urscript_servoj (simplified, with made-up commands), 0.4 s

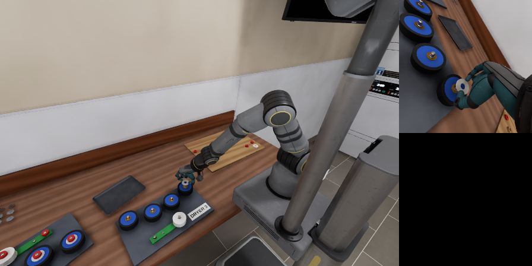R joints -83 28 -36 126 -21 -4 46, 354 310 895, 0 0 -100, 86 51 0, 17, tips 14 18 91, 14 58 92, 5 38 53. Torso joints 586. Base. Camera -183 633 1540, 69 -51 -51, -58 -81 3
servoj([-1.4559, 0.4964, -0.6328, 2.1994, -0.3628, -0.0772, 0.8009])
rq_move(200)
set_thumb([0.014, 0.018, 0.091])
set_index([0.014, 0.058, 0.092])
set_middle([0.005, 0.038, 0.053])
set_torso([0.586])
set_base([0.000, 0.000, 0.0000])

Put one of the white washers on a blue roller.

servoj([-1.4607, 0.5811, -0.6335, 2.1873, -0.3740, -0.1383, 0.8569])
rq_move(248)
set_thumb([0.014, 0.025, 0.089])
set_index([0.015, 0.051, 0.089])
set_middle([0.005, 0.037, 0.053])
